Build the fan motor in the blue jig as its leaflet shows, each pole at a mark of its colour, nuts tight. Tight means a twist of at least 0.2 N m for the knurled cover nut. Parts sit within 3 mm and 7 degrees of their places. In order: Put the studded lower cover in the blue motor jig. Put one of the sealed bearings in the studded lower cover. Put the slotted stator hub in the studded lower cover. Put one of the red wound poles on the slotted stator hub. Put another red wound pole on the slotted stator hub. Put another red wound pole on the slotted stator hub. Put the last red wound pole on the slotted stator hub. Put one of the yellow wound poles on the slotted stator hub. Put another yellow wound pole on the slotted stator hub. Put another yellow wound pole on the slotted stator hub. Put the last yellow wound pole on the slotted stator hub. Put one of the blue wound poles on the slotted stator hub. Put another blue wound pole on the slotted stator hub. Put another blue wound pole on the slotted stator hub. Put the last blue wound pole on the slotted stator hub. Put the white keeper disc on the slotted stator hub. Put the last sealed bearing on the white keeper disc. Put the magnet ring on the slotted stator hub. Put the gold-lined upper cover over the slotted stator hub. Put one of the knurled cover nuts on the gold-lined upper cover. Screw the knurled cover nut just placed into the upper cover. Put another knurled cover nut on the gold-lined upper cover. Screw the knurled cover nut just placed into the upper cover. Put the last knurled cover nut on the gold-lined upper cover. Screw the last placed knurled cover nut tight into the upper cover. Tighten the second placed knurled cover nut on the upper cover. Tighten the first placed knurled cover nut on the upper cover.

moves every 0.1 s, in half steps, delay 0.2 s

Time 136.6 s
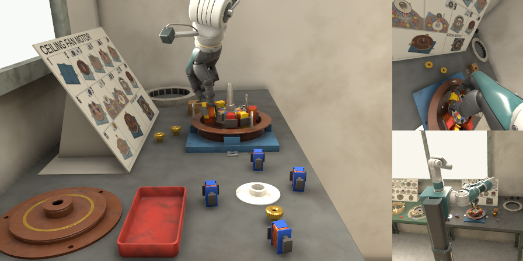C520 R502558459524596490456520588004t515533624i517559625m507545562r490543556l478542551e546473503

R511496504508516502500
R510498503506514501500
R506502501
R503502499
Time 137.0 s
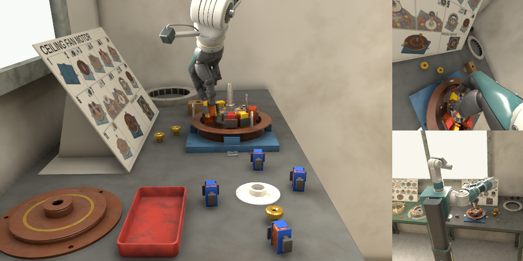C520 R503558460522597492464516592004t516533624i517559625m507545562r490543556l478542551e545473503

R501504498
hold
R501502498
R503502495507500504500
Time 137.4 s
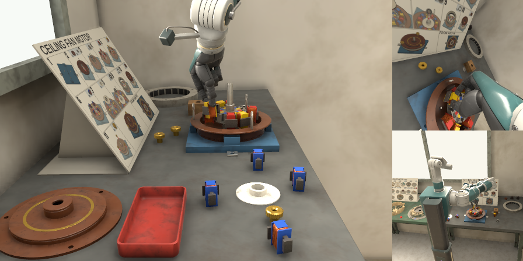C520 R503559460522597492464516592004t516533624i517559625m507545562r490543556l478542551e545473502

R507504492519500511500
R509504489525498512500
R507504488524498511500
R505502491516500509500
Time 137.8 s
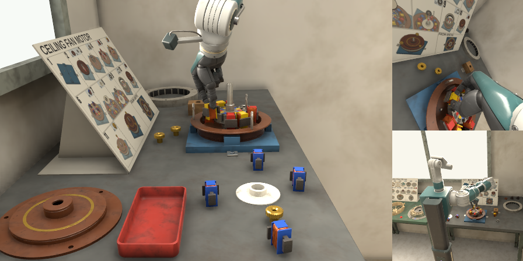C520 R504560460518598500464506593004t516533624i517559625m507545562r490543556l478542551e544474500

R503500495
hold
hold
Rt506528488i504474488
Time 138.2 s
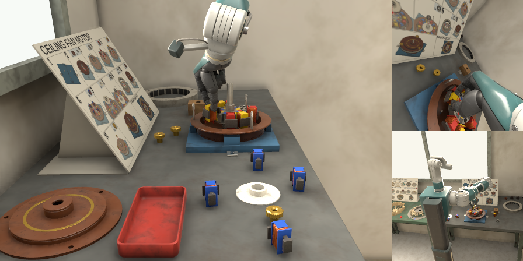C520 R504560459513599509463496593004t516533624i517559625m507545562r490543556l478542551e541475495

hold
hold
R502498497
hold
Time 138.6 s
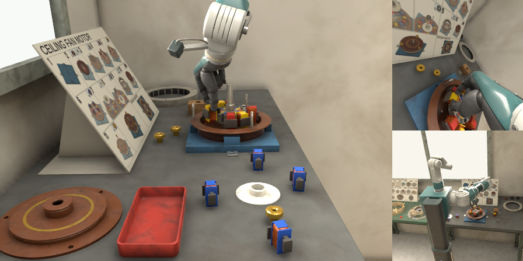C520 R504560459513599509463496593004t516533624i516559625m507545562r490543556l478542551e541475495

hold
Rt504520493i503481493
Rt501506498i501494498
Rt500499500i500501500
Rt500499500i500501500
Rt501498500i500501500
R503496499t501498500i500502500
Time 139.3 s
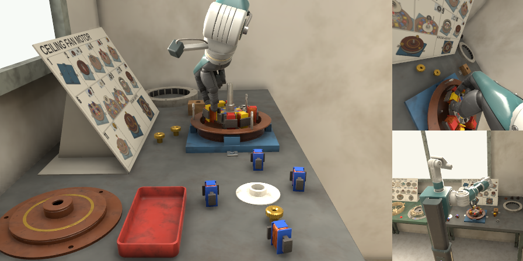C520 R504560459513599509463496593008t515531624i516562626m507545562r490543556l478542551e541475495

R502480504500506500500t500494500i500506500m500500502r500499502l500499501
R503466511500512500500t499492500i499509500m500499505r500498504l500498504
R506472529499526502500m500497506r500499503l501497504
R512488548500540504500m499498508r500499506l501499505
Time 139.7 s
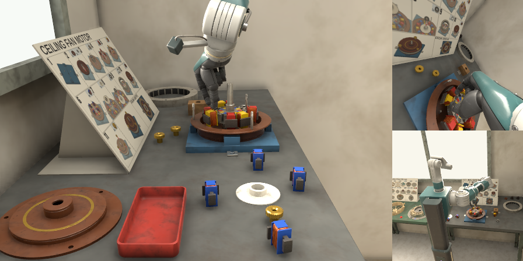C520 R504557460513599509467496594015t516526624i515567625m507545565r490542558l478541552e541473496

R515500566499558506500i500502500m499500506
R517504579499570506500l500500503
R517508586499574506500r500500502
R517508586500574507500m500501502r500500502l500500502
